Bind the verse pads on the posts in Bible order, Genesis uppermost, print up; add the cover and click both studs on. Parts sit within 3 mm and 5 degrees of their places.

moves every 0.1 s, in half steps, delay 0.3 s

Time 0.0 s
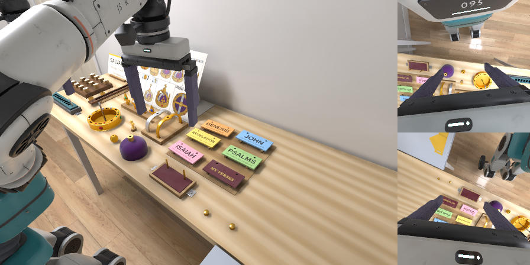C537 R477574361500600500409500542128e452524292 L387574407500600500409500542128e318521431

hold
B505500500
B518500500
B534500500
B544500501
B545500501
B536500500
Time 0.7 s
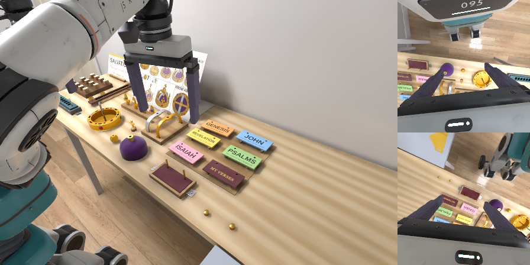C537 R480573367500600501409500542128e456524299 L390574413500600501409500542128e321521438

B520500500
hold
hold
hold
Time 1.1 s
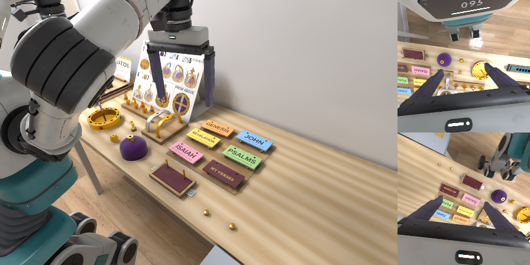C537 R488574383500600500409500542128e462524314 L397574429500600500409500542128e327521453

hold
hold
hold
hold
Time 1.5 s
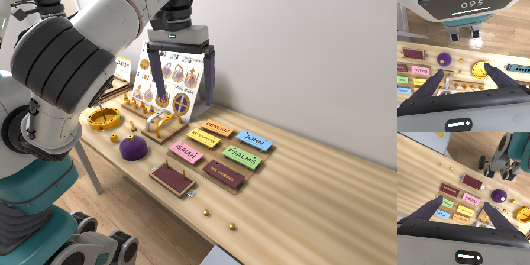C537 R487574382500600500409500542128e462524313 L397574427500600500409500542128e327521452

R502506507500506500460
R504516517500516500460
R506528529500530500460
R509540543500542500500e520500532
R511548556500550500460e527502541
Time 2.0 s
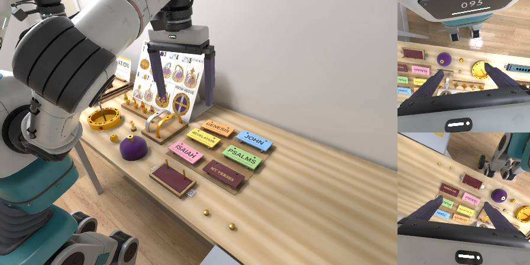C537 R487575383500600500411500545128e462523314 L397574427500600500409500542128e327521452

R513554560503556500472e529504545
R513554560503558500500e524500548
R512556562501558499500e528506552
R513554563501558499500e525504555
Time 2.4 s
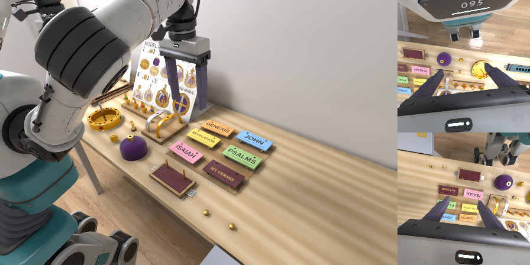C537 R490586395500600500435500576088e467522324 L397574427500600500409500542128e327521452

R513556563503558500500e524510557
R513554560503558500500e520510558
R511556559503558500500e521514557
R510558555503558500500e524522551
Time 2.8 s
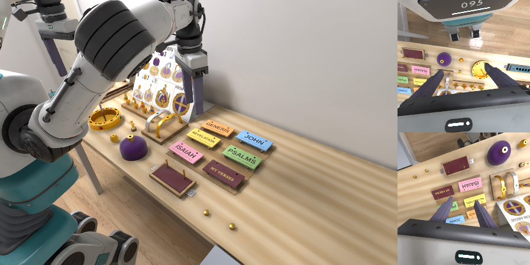C537 R492596407500600500469500595066e473523337 L397574427500600500409500542128e327521452

R511562548501558499500e522526547
R509568541501558499500e515520546
R507572534503558500500e516524539
R505574521503554500500e514524529
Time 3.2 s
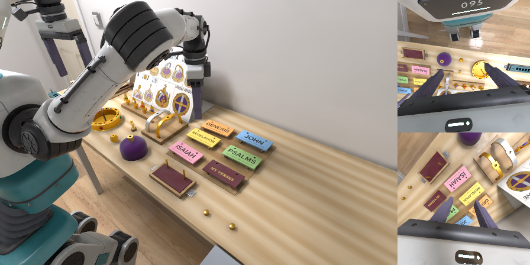C537 R495609419500600500514500599066e477527349 L397574427500600500409500542128e327521452

R504568514501546499500e508518526
R502550507501532499500e506514517
R500530503501520499500e507512504
R500514500
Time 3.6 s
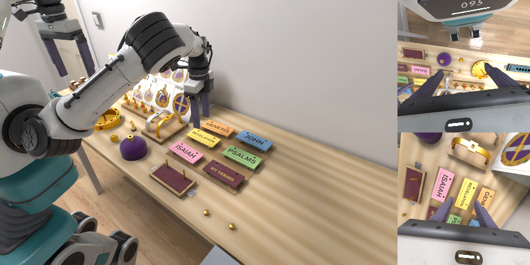C537 R496627426501600500556500583066e480532358 L397574427500600500409500542128e327521452

R500504500501502501500
R500500500
hold
hold
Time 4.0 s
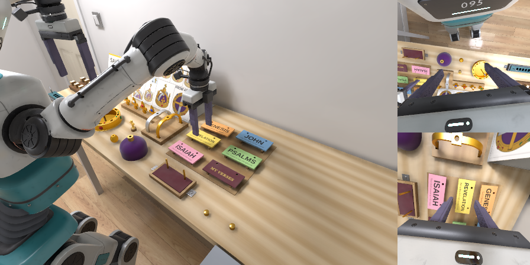C537 R496632426501600500564499577066e481534359 L397574427500600500409500542128e327521452

R499510501
R500522503
R502532504
R500534503497500500500
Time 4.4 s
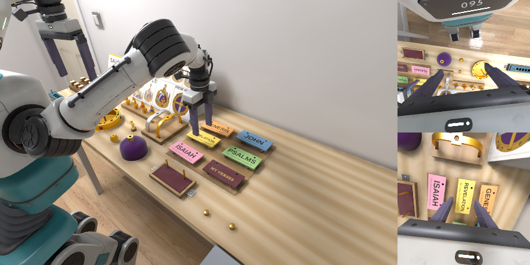C537 R496632426501600501564499577066e481534359 L397574427500600500409500542128e327521452

R499530501
R500524500
R501516499
R500508500501500501487
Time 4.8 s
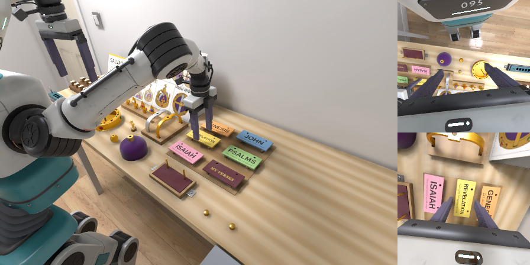C537 R496639427500600500564500577066e482537362 L397574427500600500409500542128e327521452

R500504500
hold
hold
hold
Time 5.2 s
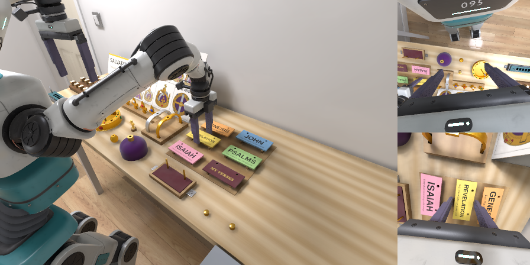C537 R496642427500600500564500577066e483538362 L397574427500600500409500542128e327521452

hold
hold
R500490500
R500476500
R498454496
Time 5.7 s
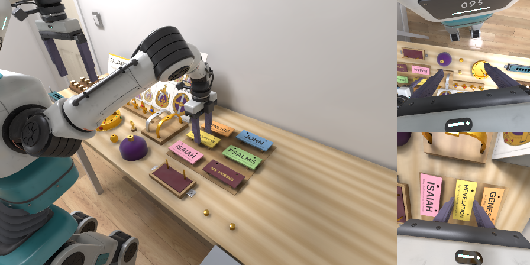C537 R496642427500600500564500577057e483538362 L397574427500600500409500542128e327521452

R498440485
R494446456
R492462428499502499500
R491482411
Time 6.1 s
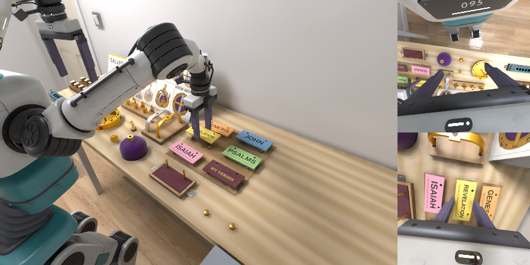C537 R496631424500600501564500577057e482535358 L397574427500600500409500542128e327521452

R488496406e495506404
R488502406e490512404
R488502406e483512409
R487504413e476504419
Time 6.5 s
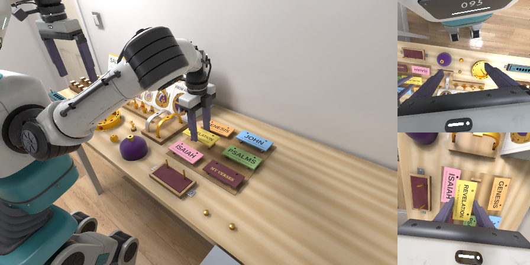C537 R493628405501600501564499577057e481534337 L397574427500600500409500542128e327521452

R489502425e470494435
R495502446497502500500e474490457
R498502466
R499500483
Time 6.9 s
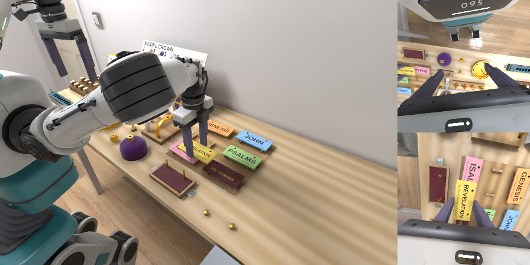C537 R491628389500600501564499577057e476535319 L397574427500600500409500542128e327521452

R500500494500500500500
hold
hold
hold
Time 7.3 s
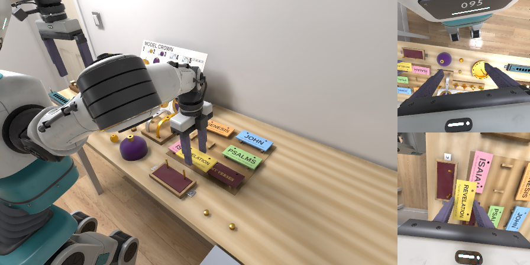C537 R491628384500600500565499576057e473534316 L397574427500600500409500542128e327521452

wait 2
R490500496
R477500493
R457500485
R440500480
R432502476500500503500
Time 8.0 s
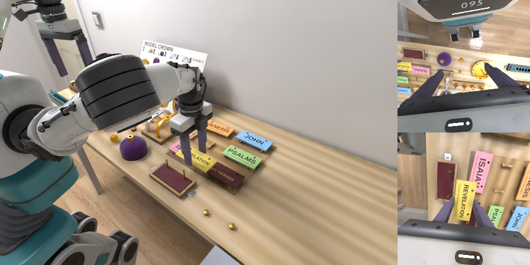C537 R489628384500600500565500576057e472533315 L397574427500600500409500542128e327521452

R434502478499500504500
R451500483
R468500490
R484502497
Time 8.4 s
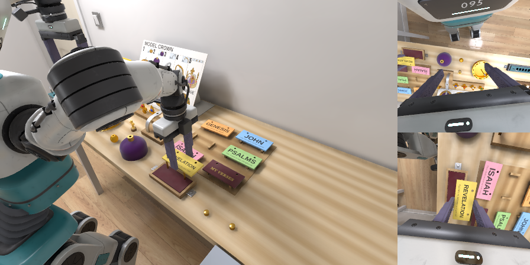C537 R476629379500600501565500576057e466530311 L397574427500600500409500542128e327521452

R496504499
R500504500
R500506500
R500508500
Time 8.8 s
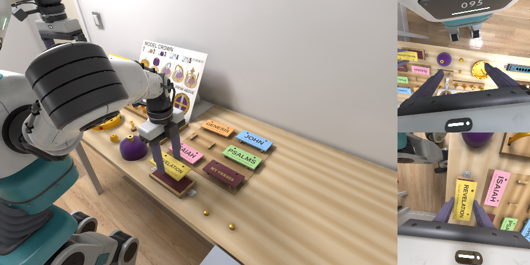C537 R470629377499600500565500576057e465529310 L397574427500600500409500542128e327521452

R500510500
R500512500
R500512500
hold
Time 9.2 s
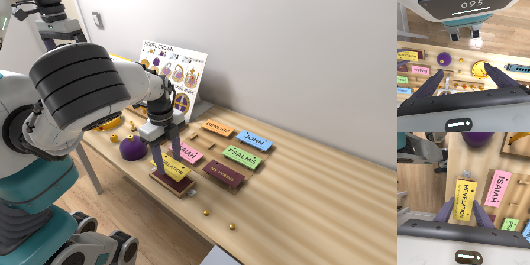C537 R470630377499600500565501576057e466529311 L397574427500600500409500542128e327521452

hold
hold
R501508499
R500520500
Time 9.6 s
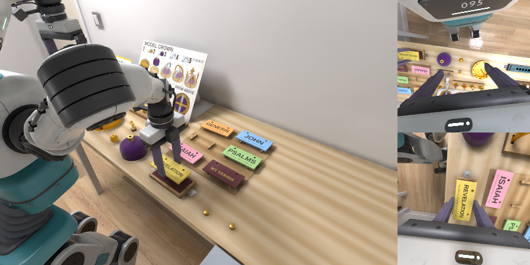C537 R470632377499600500565501576057e467530311 L397574427500600500409500542128e327521452

R500530500
R500534500
R500530500
R500522500500500500510
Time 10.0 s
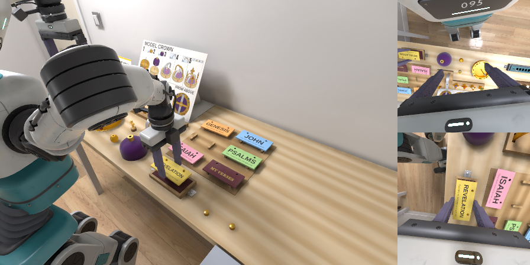C537 R470636377499600500565501576057e469531313 L397574427500600500409500542128e327521452

R500512500500500500509
hold
hold
hold
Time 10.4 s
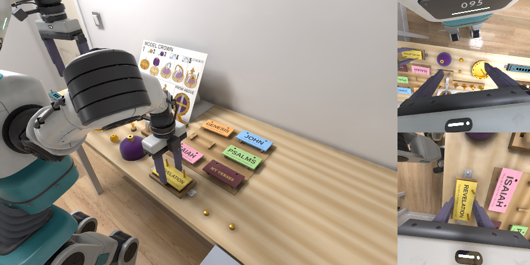C537 R470641377499600500565501576057e471533315 L397574427500600500409500542128e327521452

hold
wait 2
R500488500
R501470501
R509448505
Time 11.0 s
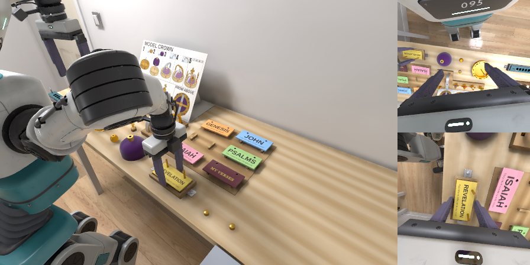C537 R470641377499600500565501576066e471533315 L397574427500600500409500542128e327521452

R522434512
R548454527
R576484544
R590502552e551530549
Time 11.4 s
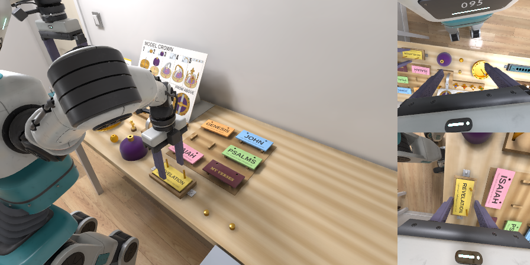C537 R472631379499600500565500576066e467530312 L397574427500600500409500542128e327521452

R592504554
R590504552499502499500
R592506551
R593506552e532518566
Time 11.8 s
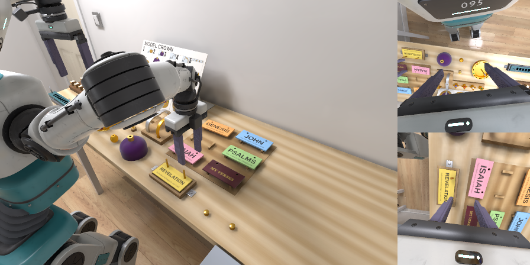C537 R491629389498600499565502576066e477536320 L397574427500600500409500542128e327521452

R593506555e524508578
R592504554500500500500e518506584
R592504554
R595506553500502497500
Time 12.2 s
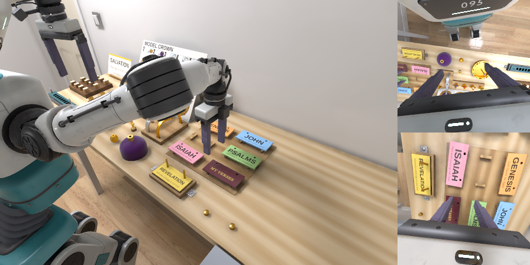C537 R511630401498600498566503575066e484541336 L397574427500600500409500542128e327521452

R592506554
R582504550
R571504543
R555504534
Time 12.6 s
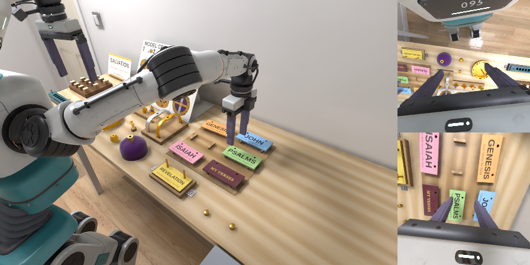C537 R531631412497600497567504574066e487545357 L397574427500600500409500542128e327521452

R538504524e489536568
R522500515e488516549
hold
hold
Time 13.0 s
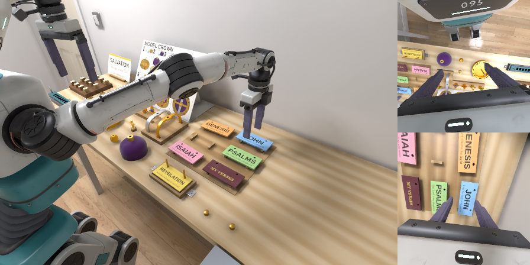C537 R544632419497600498567503574066e486555375 L397574427500600500409500542128e327521452

hold
hold
R501512499
R501524499501500499500
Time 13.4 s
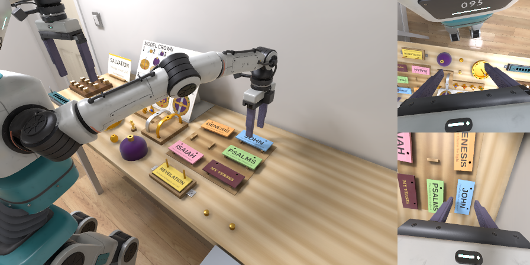C537 R544631420498600498567503575066e485555377 L397574427500600500409500542128e327521452

R500532497503500497500e509500478
R500534497503500497500
R501530499
R500524500501500499500
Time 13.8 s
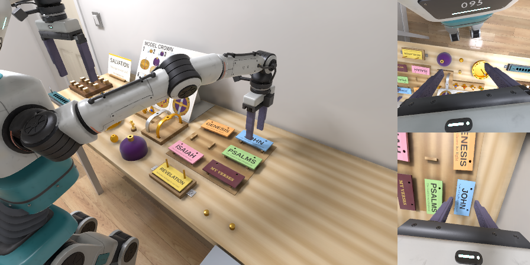C537 R544637419499600499567501575066e486556375 L397574427500600500409500542128e327521452

R501516501e499498504
R501508499500500500487e496498510
R500504500e496498507
Re497498503
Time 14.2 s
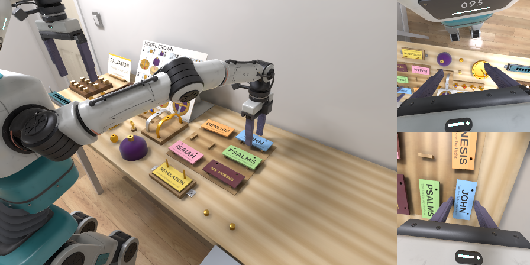C537 R545641419500600500567500575066e487557374 L397574427500600500409500542128e327521452

hold
hold
hold
hold
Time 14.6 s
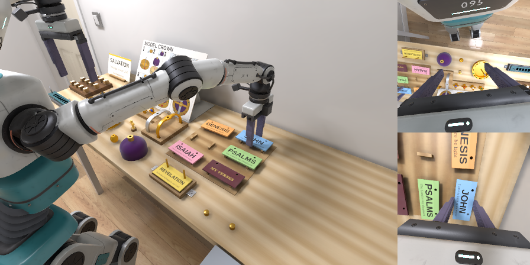C537 R545642419500600500567500575057e486556376 L397574427500600500409500542128e327521452

hold
R499488501
R497472500e502490486
R488450492e504474466
R477434484e500454452
R455448472
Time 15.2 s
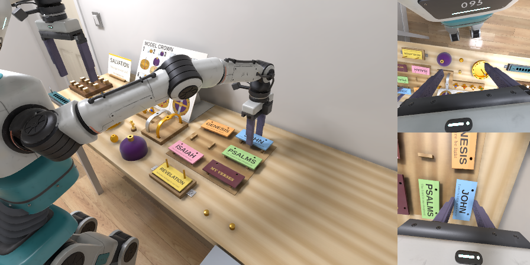C537 R544638419500600500566500575057e487555374 L397574427500600500409500542128e327521452

R433474461
R420490452
R411498449
R407502448
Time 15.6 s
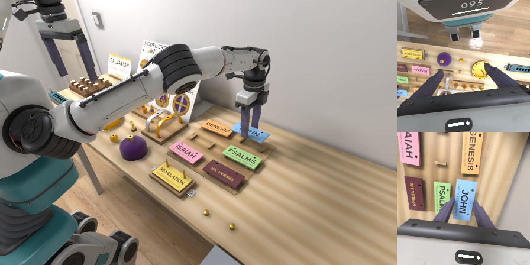C537 R535629414501600500567499575057e486543359 L397574427500600500409500542128e327521452

R407502448499498501500e482478419
R408502446e478480426
R408502446e474482433
R408502446e470480441
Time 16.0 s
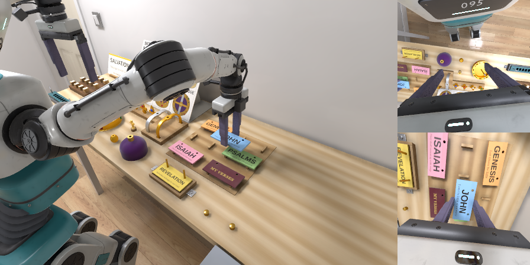C537 R515629403501600501566499575057e483537338 L397574427500600500409500542128e327521452

R410500445e465474447
R410500445e459470452
R410500445
R414500449499498501500
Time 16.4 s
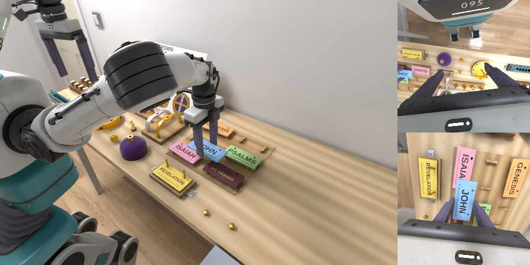C537 R495629391501600501566499575057e476532324 L397574427500600500409500542128e327521452

R421500453
R439502463
R462502476
R481500488
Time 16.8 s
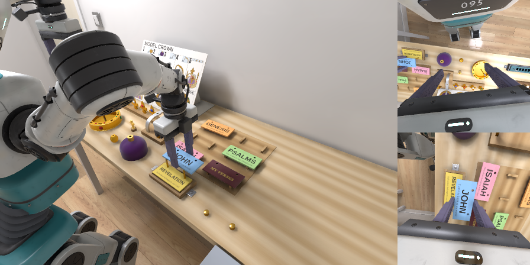C537 R474629379501600501565499576057e466526314 L397574427500600500409500542128e327521452

hold
hold
R500504500499500501500
R500510500
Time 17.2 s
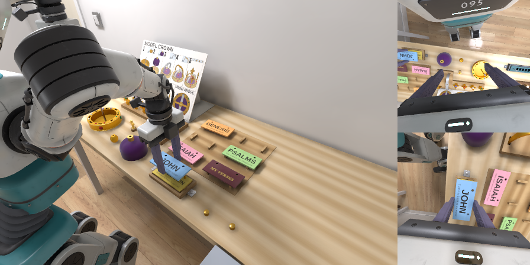C537 R470629377501600500565499576057e463525312 L397574427500600500409500542128e327521452

R501512499
R501512499
R500510500
R500508500
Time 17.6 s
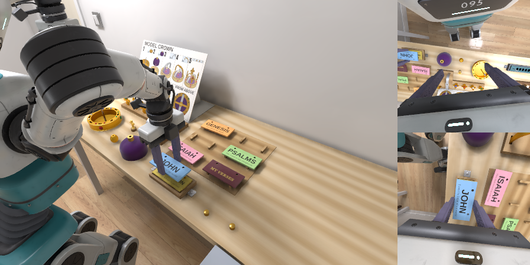C537 R470631377500600500565500576057e464525313 L397574427500600500409500542128e327521452

R500506500
hold
hold
hold
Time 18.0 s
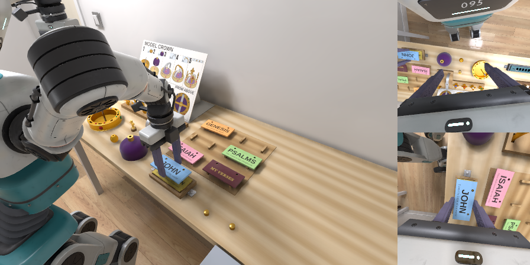C537 R470633377500600500565500576057e465526314 L397574427500600500409500542128e327521452

R500506500
R500516500
R500524500
R501528501
R500526500
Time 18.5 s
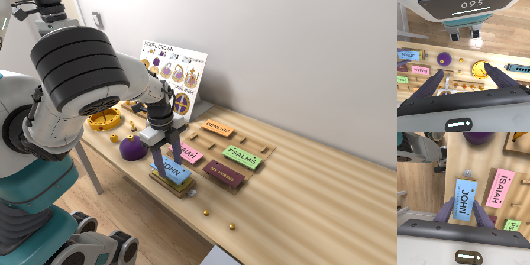C537 R470635377500600500565500576057e466526315 L397574427500600500409500542128e327521452

R500520500500500500510
R500510500500500500509
hold
hold
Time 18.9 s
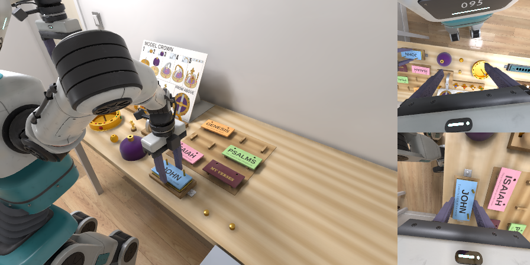C537 R470640377500600499565500576057e469528317 L397574427500600500409500542128e327521452

hold
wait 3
R500490500
R500478500
R502458504
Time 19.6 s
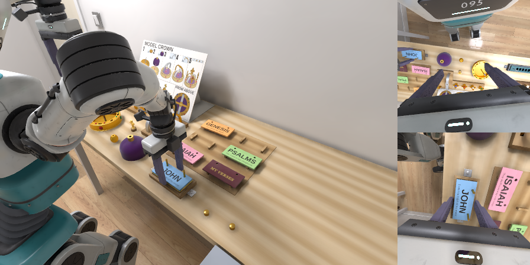C537 R470640377500600500565500576066e469528317 L397574427500600500409500542128e327521452

R504446514
R512458540500502500500e508494521
R522482568500504500500e537504555
R527500584500504500500e549512574
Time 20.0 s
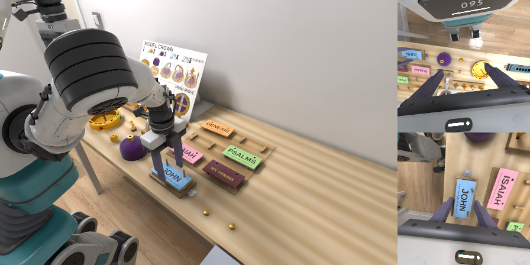C537 R471633378500600500565500576066e466526314 L397574427500600500409500542128e327521452

R527508586501504499500e544514580
R524510578503504500500e531510574
R520510567503504500500e520506561
R515506549
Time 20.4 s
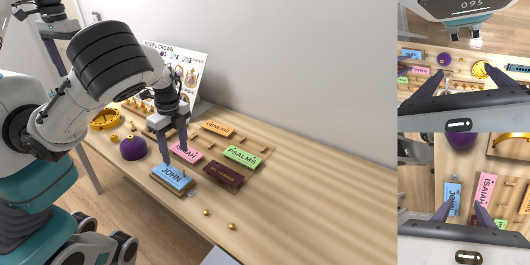C537 R476630395501600499567500574066e475528330 L397574427500600500409500542128e327521452

R509504529
R505502513
hold
hold
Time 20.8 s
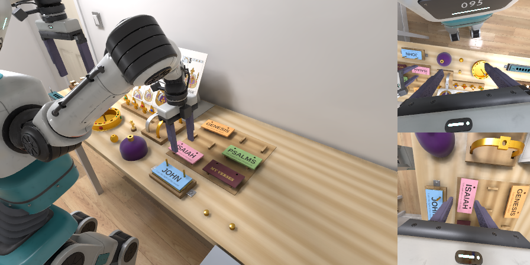C537 R479632406501600500569500573066e478528341 L397574427500600500409500542128e327521452

hold
hold
hold
hold
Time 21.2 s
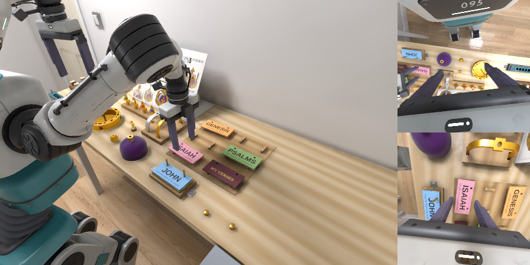C537 R480632407501600500569499573066e478529341 L397574427500600500409500542128e327521452

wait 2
R501510499
R501520499
R500530500499500501500
R500534500
R500530500
R500522500
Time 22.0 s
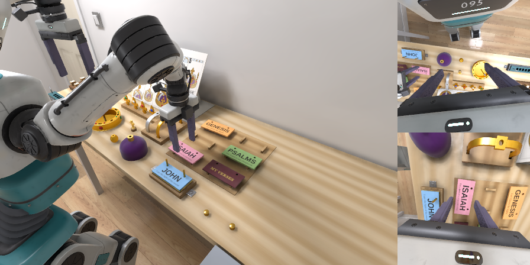C537 R480635407501600500569499573066e479530342 L397574427500600500409500542128e327521452

R500514500
R500510500500500500487
hold
R501502501
